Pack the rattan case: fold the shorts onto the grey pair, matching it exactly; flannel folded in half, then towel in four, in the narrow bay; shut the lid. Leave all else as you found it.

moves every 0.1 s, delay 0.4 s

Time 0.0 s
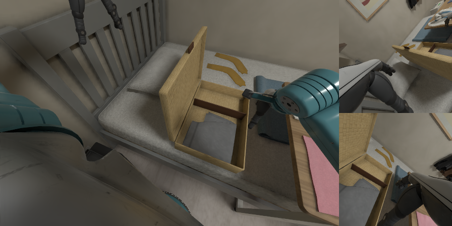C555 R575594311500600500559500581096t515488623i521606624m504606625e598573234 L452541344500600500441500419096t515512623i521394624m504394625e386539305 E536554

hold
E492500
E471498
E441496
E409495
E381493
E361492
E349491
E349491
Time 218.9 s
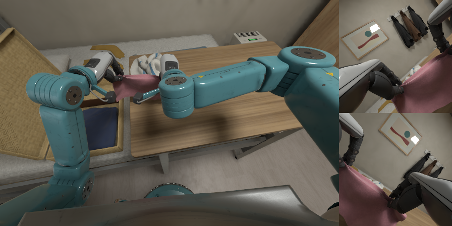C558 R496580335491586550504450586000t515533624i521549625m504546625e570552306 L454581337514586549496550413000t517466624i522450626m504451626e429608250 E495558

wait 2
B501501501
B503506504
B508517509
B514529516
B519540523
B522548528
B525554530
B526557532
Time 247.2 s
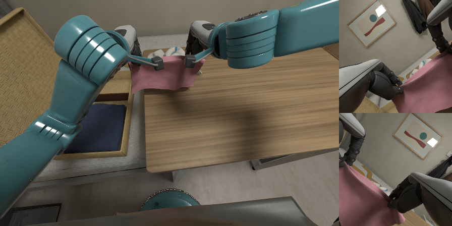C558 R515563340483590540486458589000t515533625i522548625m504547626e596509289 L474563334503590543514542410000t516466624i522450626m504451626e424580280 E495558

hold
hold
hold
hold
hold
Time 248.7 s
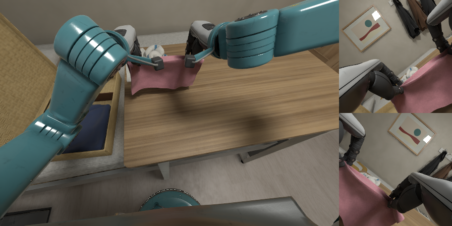C558 R515563340483590540486458589000t514533625i522548625m504547626e597509289 L474563334504590543514542410000t516466624i522450626m504451626e424580280 E495558

hold
hold
hold
hold
hold
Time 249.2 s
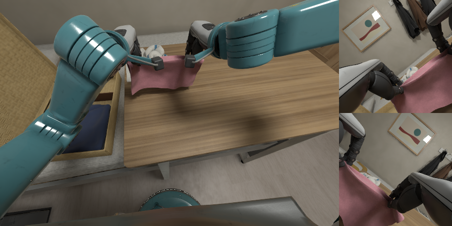C558 R515563340483590540486458589000t514533625i522548625m504547626e597509289 L474563334504590543514542410000t516466624i522450626m504451626e424580280 E495558

hold
hold
hold
hold
hold
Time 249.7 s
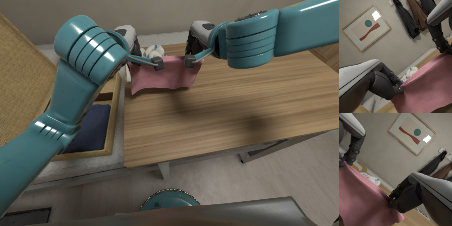C558 R515563340483590540486458589000t514533625i522548625m504547626e597509289 L474563334504590543514542410000t516466624i522450626m504451626e424580280 E495558

hold
hold
hold
hold
hold
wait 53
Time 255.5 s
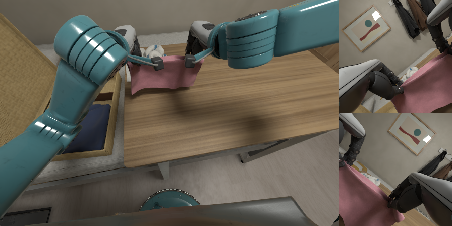C558 R515563340483590540486458589000t514533625i522547625m503547626e597509289 L474563334504590543514542410000t516466624i522450626m504451626e424580280 E495558

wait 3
R500501500 L500501500
Re499498500 Le498498496
Re499496500 Le497496493
Re498495500 Le496494490
Re498495500 Le496494489
R500501501e497494500 L500501501e496493487
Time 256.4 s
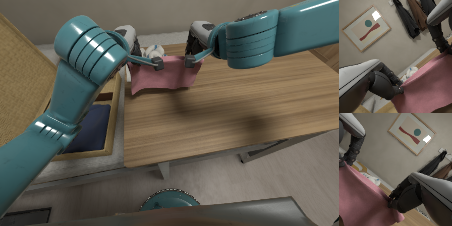C558 R515563340483590540486458589000t514533625i522547625m503547626e597509289 L474563334504590543514542410000t516466624i522450626m504451626e424580280 E495558

Re497493499 Le495492486
Re497492499 Le495490485
R500501500e496492499 Le494488484
Re496491499 Le494487483
Re496491499 Le495486483
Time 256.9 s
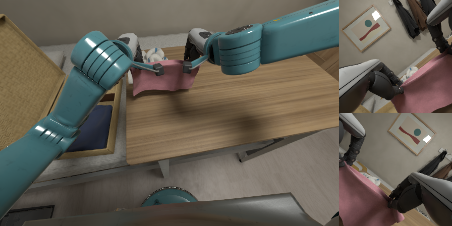C558 R515570344483590540486458589000t514533625i522547625m503547626e595513292 L474570338504590543514542410000t516466624i522450626m504451626e422584279 E495558

Re496491498 Le496486483
Re496492498 Le496485483
Re496492498 Le496484484
Re495491498 Le497484485
Re495491498 Le497484485
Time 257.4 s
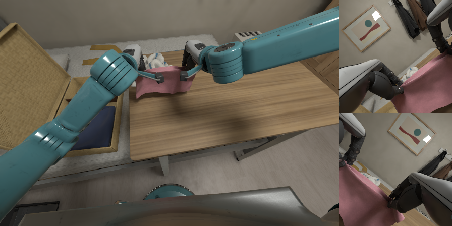C558 R514581349483590540486458589000t514533625i522547625m503548626e593519297 L473580343503590543514542410000t516466624i522450626m504451626e419588276 E495558

Re495492498 Le498483486
Re496492497 Le498483486
R500500499e495492497 Le499483487
R500499499e495491497 Le499483488
Re495492497 L500499499e499483489
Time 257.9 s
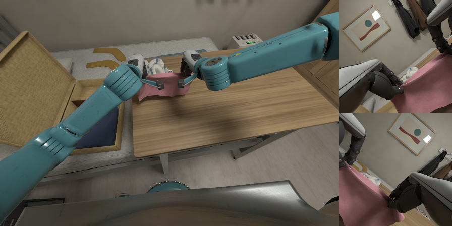C558 R514592355483590540486458589000t514533625i522547625m503548626e590526301 L473592349503590543514542410000t516466624i522450626m504451626e417591273 E495558

Re495492497 Le500483489
R500500500e496494498 L500499500e500486491
Re497495498 Le500489494
Re498496498 Le500492496
R500498500 L500499500
